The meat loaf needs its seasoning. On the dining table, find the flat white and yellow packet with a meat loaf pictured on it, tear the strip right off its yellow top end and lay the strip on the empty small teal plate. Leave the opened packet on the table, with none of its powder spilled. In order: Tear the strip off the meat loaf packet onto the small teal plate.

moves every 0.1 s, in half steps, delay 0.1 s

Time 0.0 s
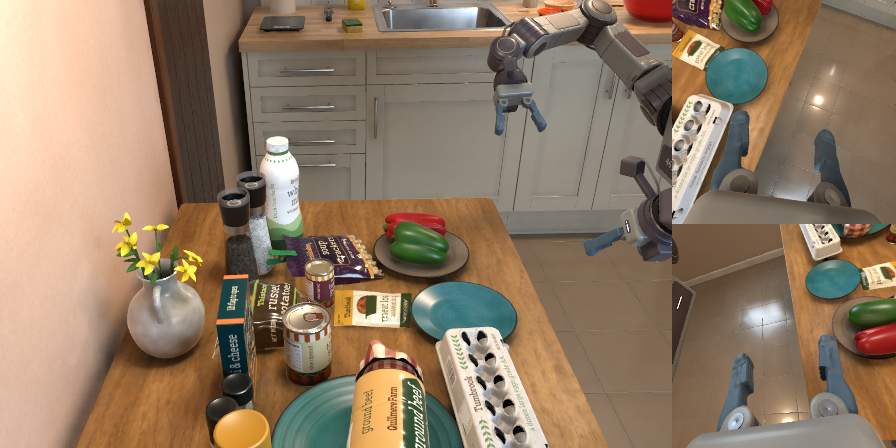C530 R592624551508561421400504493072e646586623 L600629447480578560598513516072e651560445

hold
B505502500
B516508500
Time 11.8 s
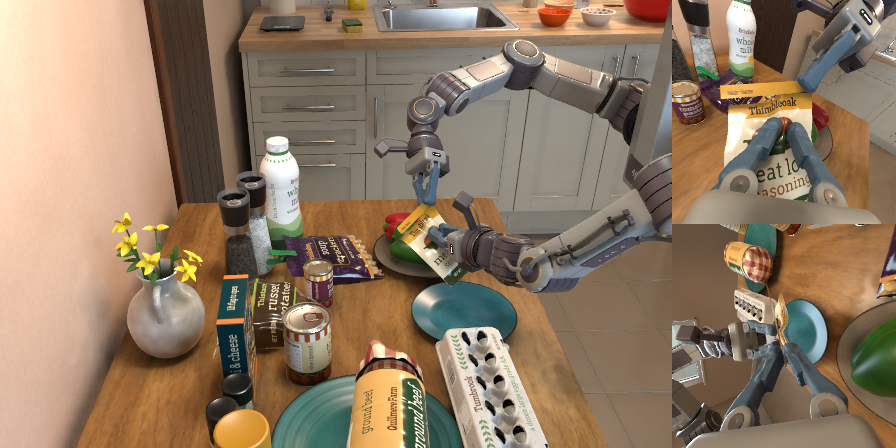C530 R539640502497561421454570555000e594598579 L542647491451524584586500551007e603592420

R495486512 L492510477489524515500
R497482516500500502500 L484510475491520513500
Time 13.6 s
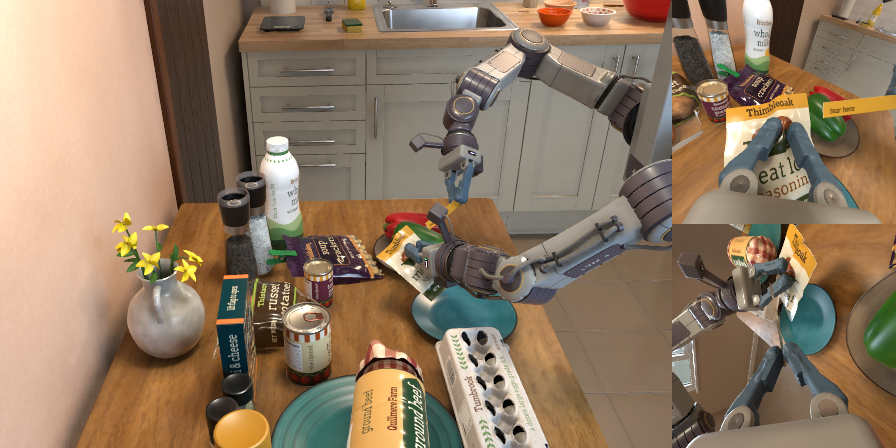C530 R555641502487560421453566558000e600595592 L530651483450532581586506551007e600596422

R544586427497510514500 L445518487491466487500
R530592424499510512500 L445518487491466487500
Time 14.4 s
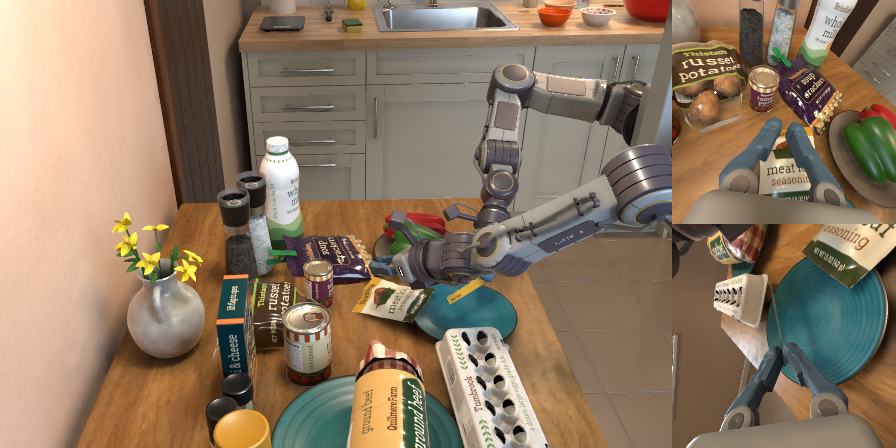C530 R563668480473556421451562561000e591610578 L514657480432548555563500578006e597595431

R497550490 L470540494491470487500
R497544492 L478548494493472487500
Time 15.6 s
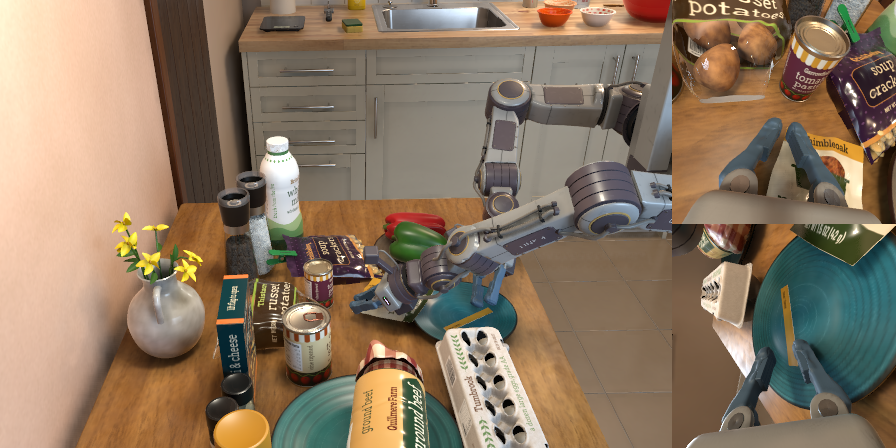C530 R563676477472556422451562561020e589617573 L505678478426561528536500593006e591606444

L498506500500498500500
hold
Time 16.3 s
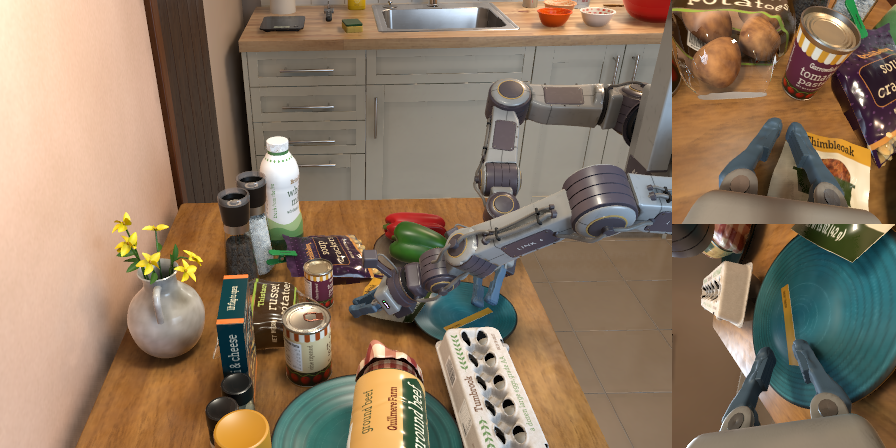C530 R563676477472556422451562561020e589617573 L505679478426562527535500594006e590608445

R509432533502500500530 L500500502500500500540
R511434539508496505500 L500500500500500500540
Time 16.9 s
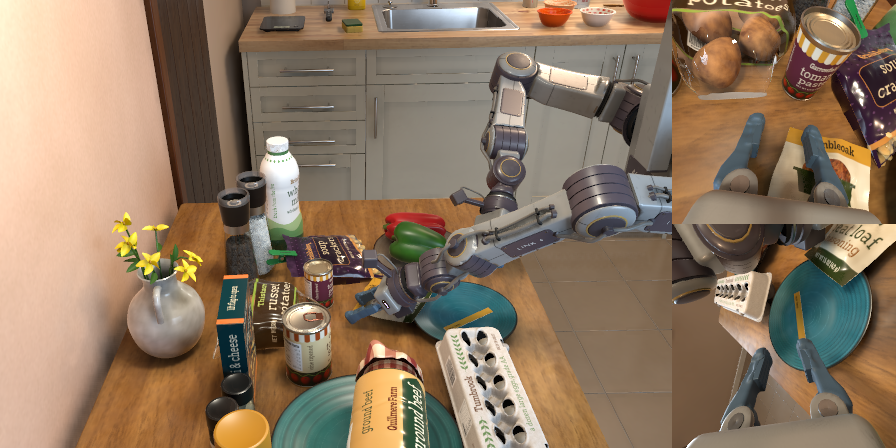C530 R565661486472559424446556563033e593604582 L505679478426562527535500594046e590608445

R508452575536480527500 L502496500
R510454577538478527500 L504482500
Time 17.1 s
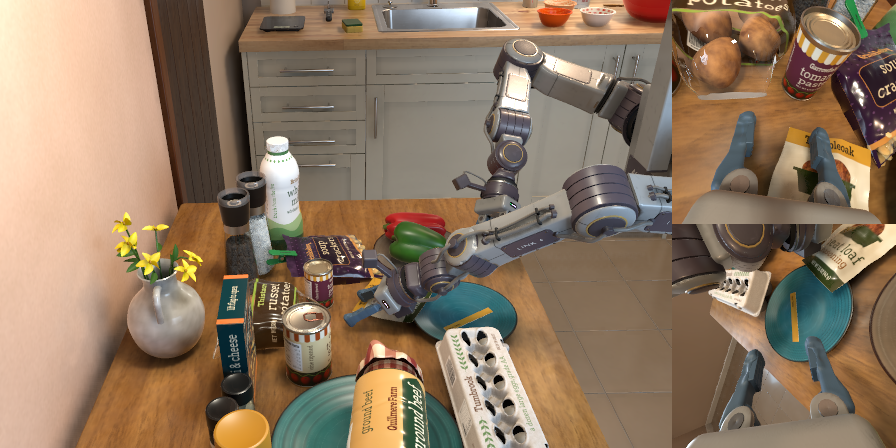C530 R566656492472564428439546565050e596598585 L505679478426562527535500594064e590608445

R510454577538478525500 L508466499
R508452577538478525500 L508452497e510454495
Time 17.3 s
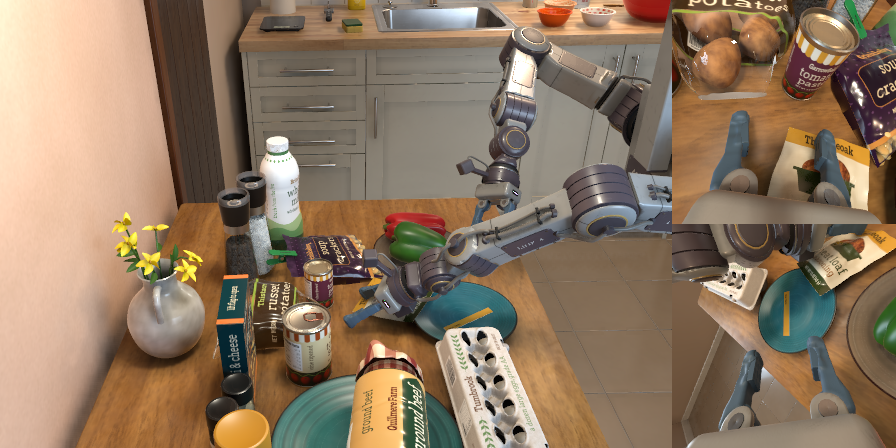C530 R567652499470569434431532565050e602590589 L505678478426562528535500594072e591606444

R508452577538480525500 L510450495
R508452577538480525500 L506462497
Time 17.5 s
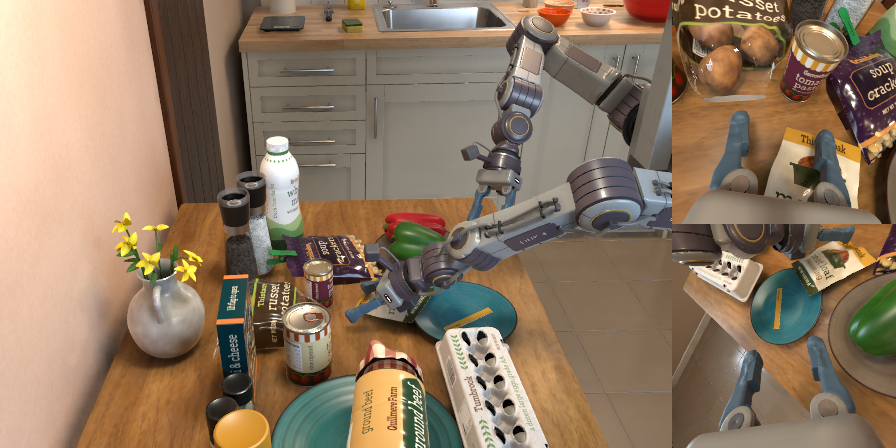C530 R567649504470572438426524564050e604587590 L506675478426562527535500594072e591604444

R508456573536480525500
R506468553527484518500
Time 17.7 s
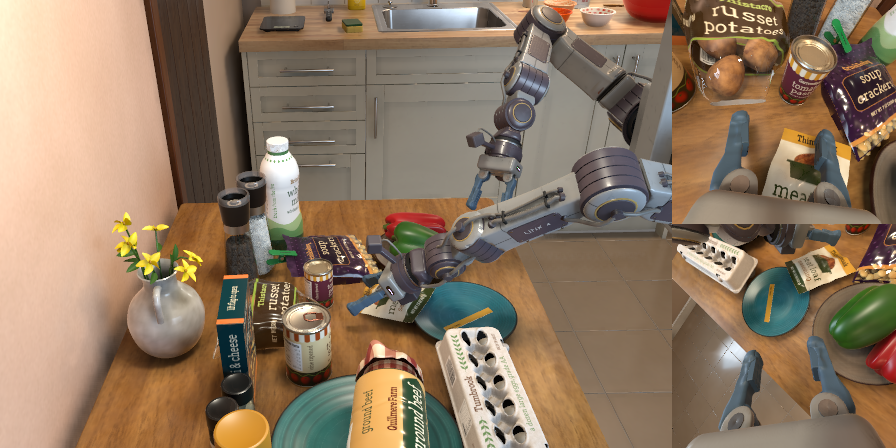C530 R568645510467576444422512561050e608583593 L507671478426561527535500594072e592600444

R501482530 L500498500
hold
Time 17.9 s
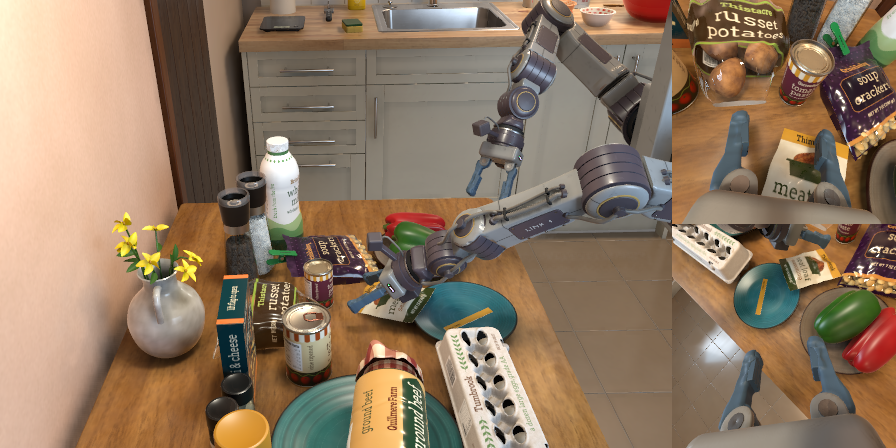C530 R569642515465578449418501558050e612580595 L507670478426562527535500594072e592600443

hold
hold
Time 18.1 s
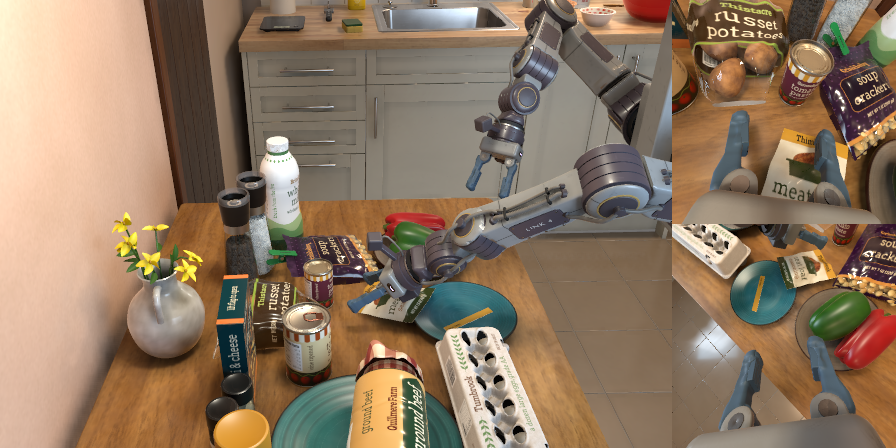C530 R569641517465579450417499556050e613579595 L507670478426562527535500594072e592599443

hold
L509506511495510494478
L518510522491522485500
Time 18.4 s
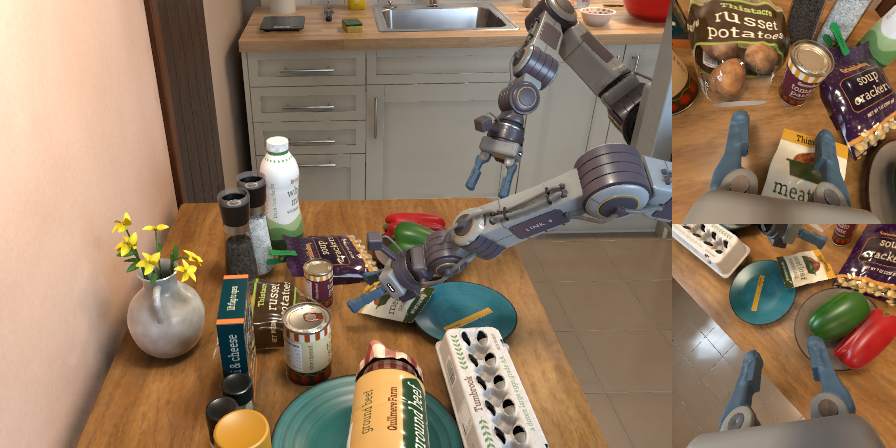C530 R569641517465579450417498556050e613579595 L507670478426562527535500594072e592599443

L525514532488530479500
L529516535486534477500
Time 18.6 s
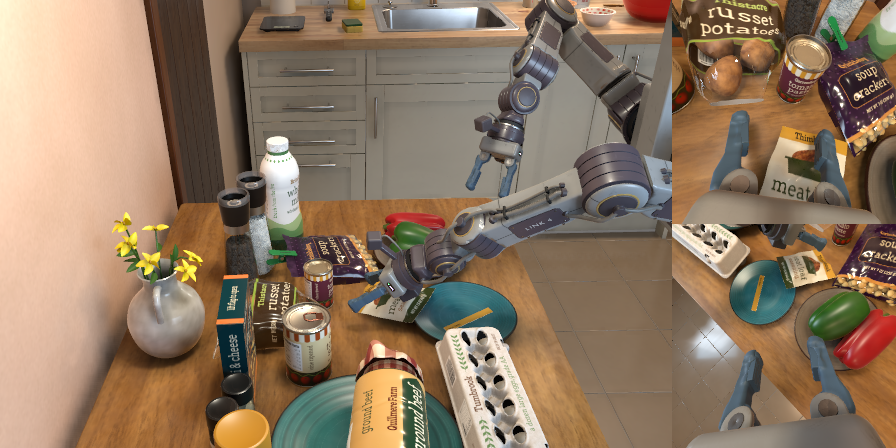C530 R569641517465579450417498556050e613579595 L508671480431566530541501591070e592599445

L529516535484536475500
L531518535484536475500
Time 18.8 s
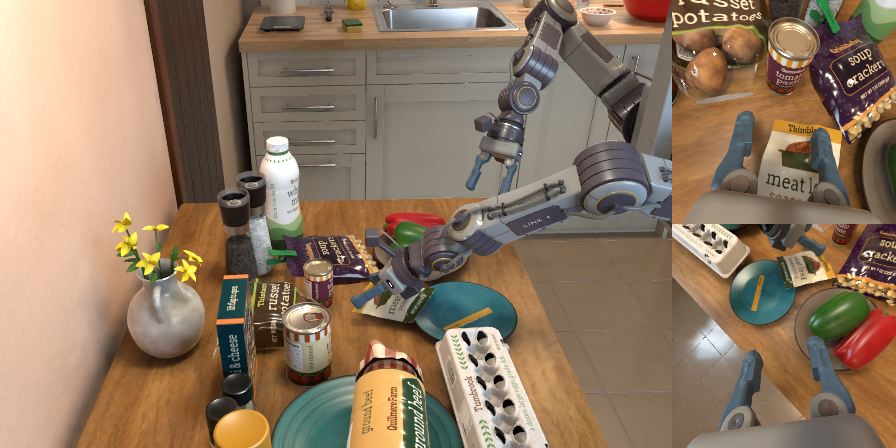C530 R569641517465579450417498556050e613579595 L510672482436570533547501588058e592599445

L529518533486534475500
L526522528486532477500
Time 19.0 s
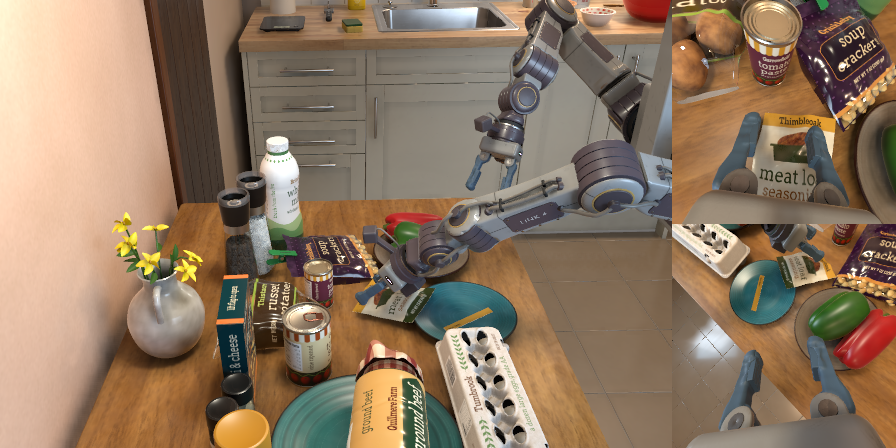C530 R569641517465579450417498556050e613579595 L512674484445575536556502583050e592600447

L520532522
L511538515
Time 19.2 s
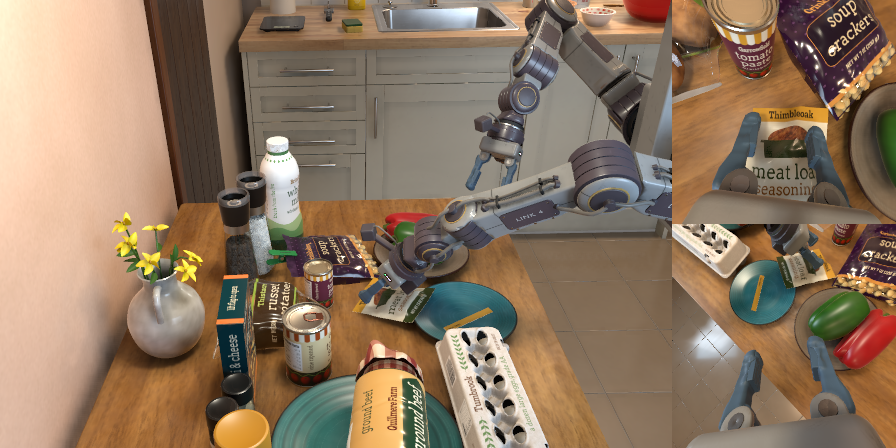C530 R569641517465579451417498556050e613579595 L515675487453580537563501578050e591601449

L496534502498494496500
L481520488500482498500
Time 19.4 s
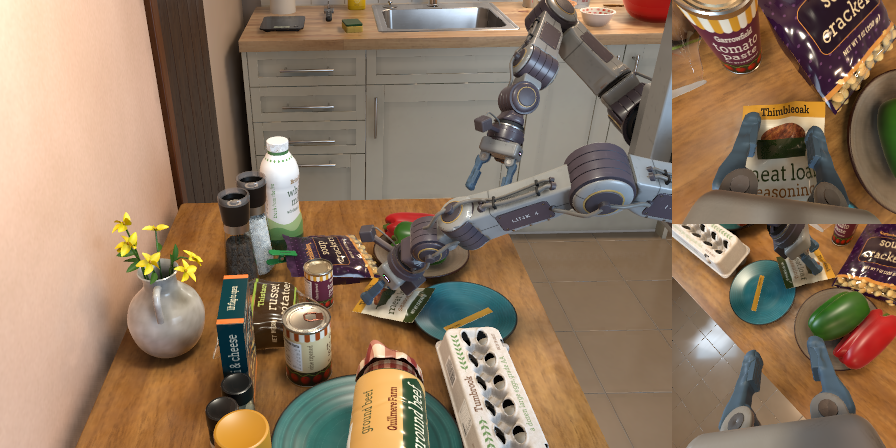C530 R569641517465579451417498556050e613579595 L516679489458583537567500575050e591604451

L470508477500472500500
L464502473500468500500
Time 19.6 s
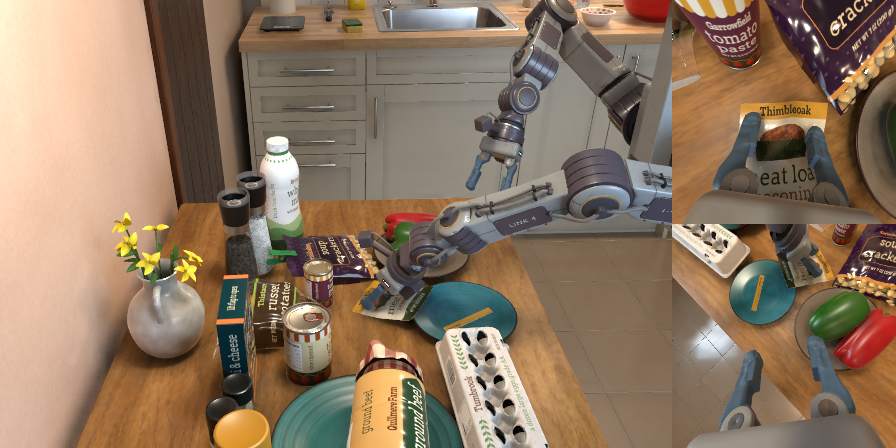C530 R569641517465579450417498556050e613579595 L515680488457583536564500577050e590605451

L462500471500466500500
L462500471500466500500
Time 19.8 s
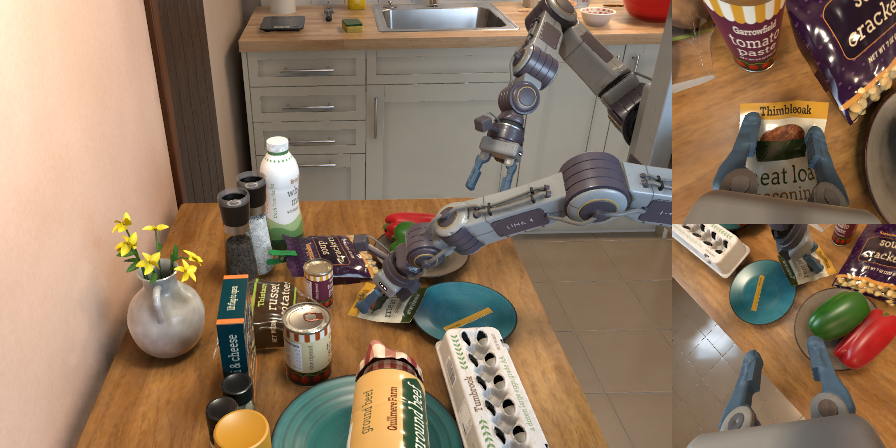C530 R569641517465579450417498556050e613579595 L512681486454583532557499582050e590607452

L462500471500466502500
L464500473500466502500
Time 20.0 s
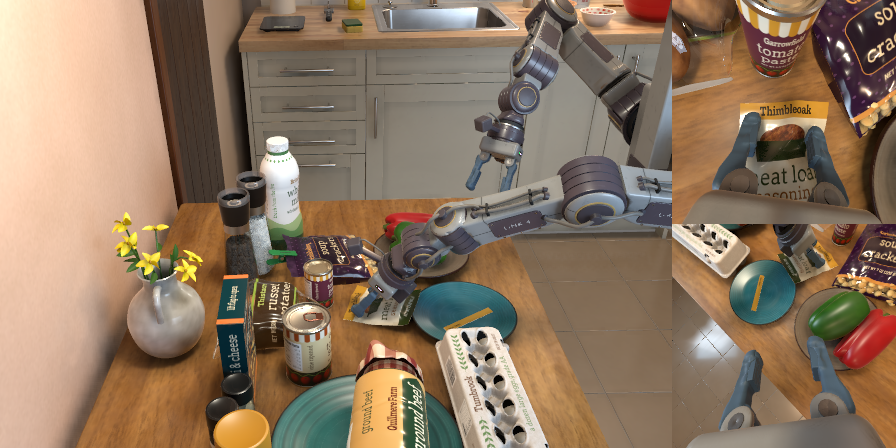C530 R569641517465579450417498556050e613579595 L509681484452583528549499587050e590609453

L472500480498474502500
L481496486498482500500
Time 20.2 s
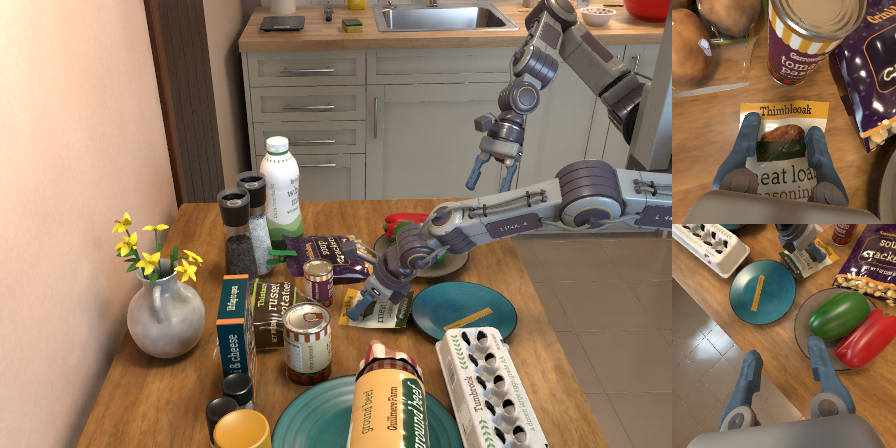C530 R569641517465579450417498556050e613579595 L506681481449583524541499591050e590611454

L493476491
L499452494
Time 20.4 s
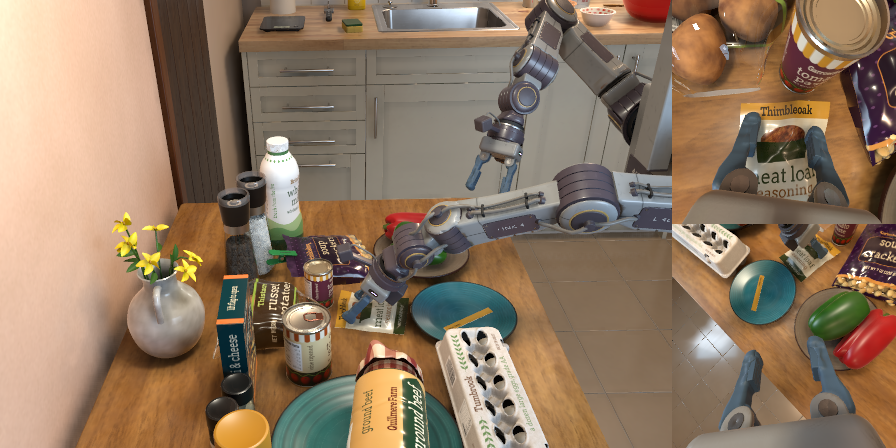C530 R569641517465579450417498556050e613579595 L504680480448583520535499594050e589613456

L502432494
L506430495
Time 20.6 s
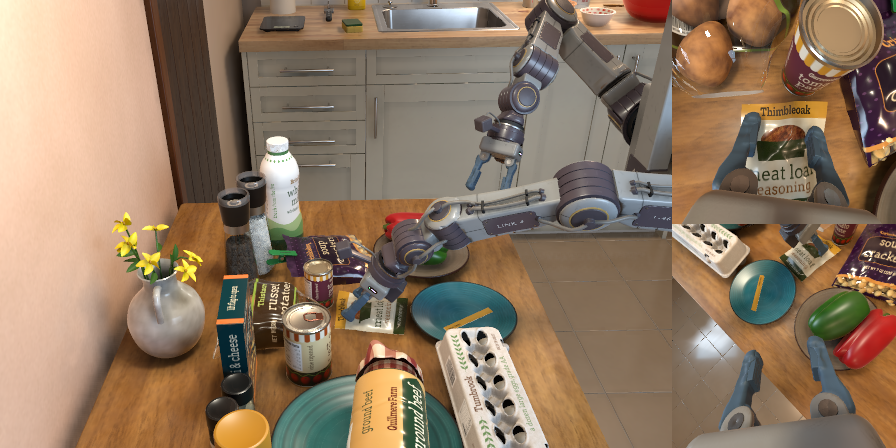C530 R569641517465579450417498556050e613579595 L504678479448583519534500594050e590611455

L506448497
L504470498500500500500
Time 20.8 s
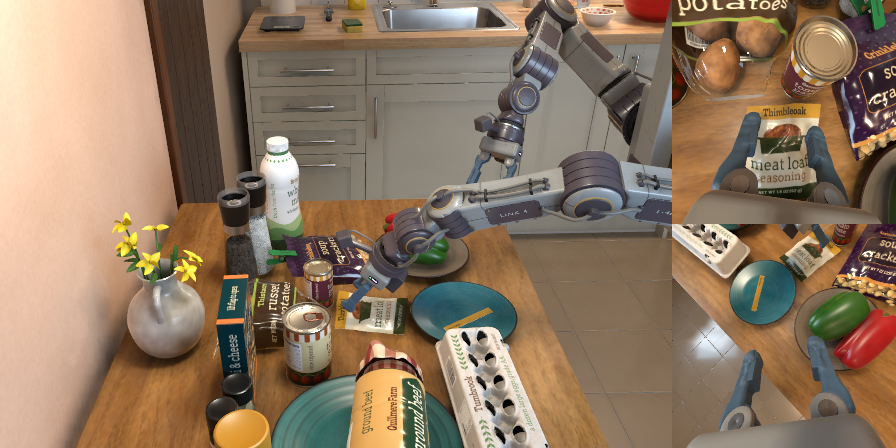C530 R568641517465579450417498556050e613579595 L505670479447583519534500594050e591604454

hold
hold
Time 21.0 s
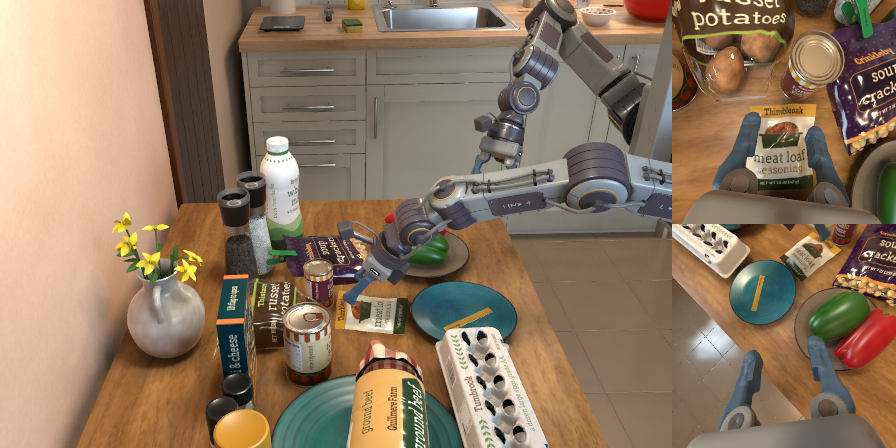C530 R569641517465579450417498556050e613579595 L505668479447583519534500594050e591603454

hold
L500500500
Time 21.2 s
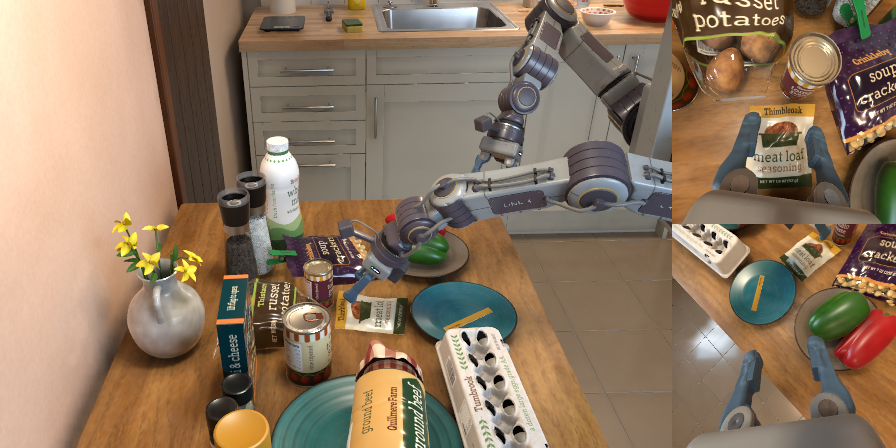C530 R569641517465579450417498556050e613579595 L505668479447583519534500594050e591603454

L511488491500500500522
L532468477
L553446462e534408453
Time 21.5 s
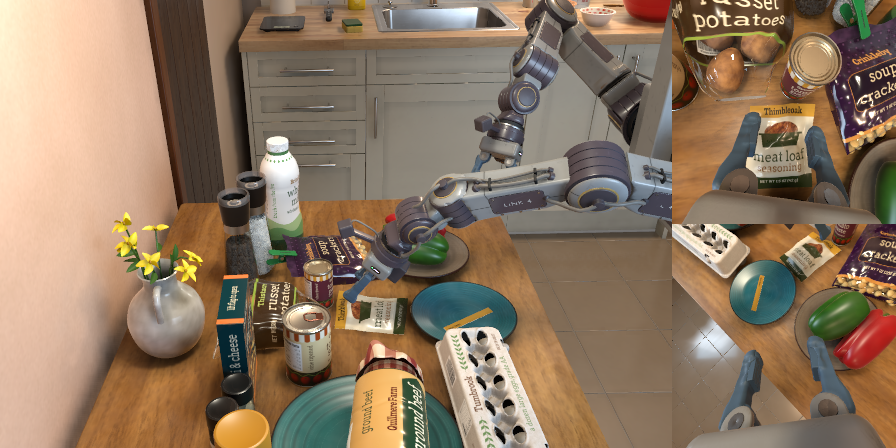C530 R569641517465579450417498556050e613579595 L505668479448583519534500594051e591602453

L568434454
L574430452
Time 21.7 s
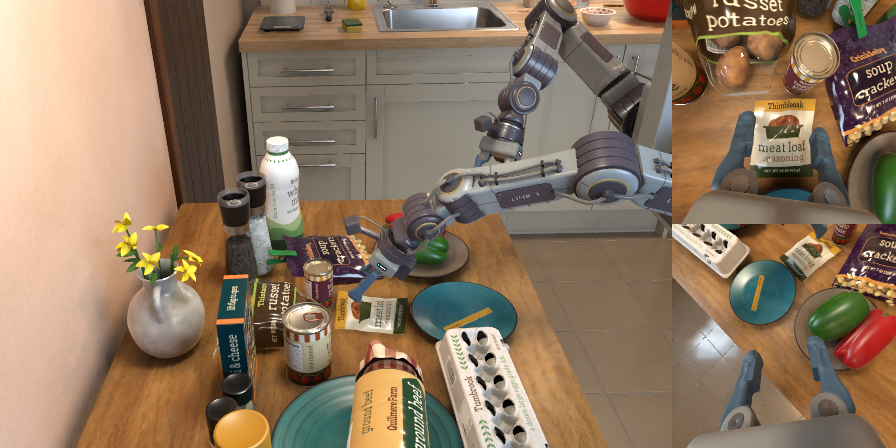C530 R568641517465579450417498556050e613579595 L509664476447583519534500594064e593596450

L576430450
L574430450
